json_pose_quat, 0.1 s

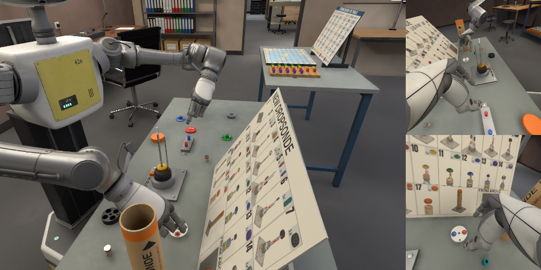R 678 -248 76, 7 37 -93, 99 -17 0, 43, tips 12 10 134, 16 92 135, 7 47 80, -11 43 72. L 537 125 162, -37 -17 -91, -44 90 1, 27, tips 14 -21 134, 16 -81 135, 7 -47 80, -11 -44 71. Base. Camera 933 -574 566, -37 77 -52, 90 43 -1
{"right": {"position": [0.678, -0.248, 0.076], "rotation": [0.123, -0.751, -0.632, -0.147], "gripper": 0.043, "thumb": [0.012, 0.010, 0.134], "index": [0.016, 0.092, 0.135], "middle": [0.007, 0.047, 0.080], "ring": [-0.011, 0.043, 0.072]}, "left": {"position": [0.537, 0.125, 0.162], "rotation": [0.207, 0.222, -0.952, 0.043], "gripper": 0.027, "thumb": [0.014, -0.021, 0.134], "index": [0.016, -0.081, 0.135], "middle": [0.007, -0.047, 0.080], "ring": [-0.011, -0.044, 0.071]}, "base": [0.000, 0.000, 0.000]}

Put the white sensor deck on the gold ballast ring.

{"right": {"position": [0.680, -0.234, 0.052], "rotation": [0.123, -0.749, -0.635, -0.146], "thumb": [0.012, 0.011, 0.134], "index": [0.017, 0.091, 0.136], "middle": [0.007, 0.047, 0.081]}, "left": {"thumb": [0.014, -0.020, 0.134], "middle": [0.006, -0.047, 0.079]}}
